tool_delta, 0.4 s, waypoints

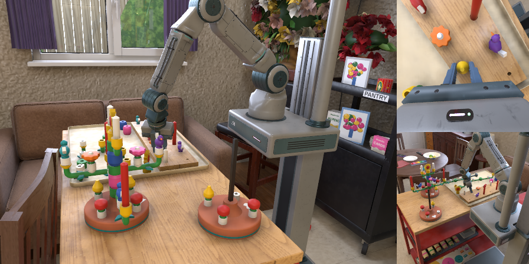R -129 450 1103, 3 94 34, 99 1 -13, 28. Base. Camera 493, 1 32 95, 100 -4 0

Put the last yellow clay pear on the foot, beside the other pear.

R503500490500500500473 B500500500
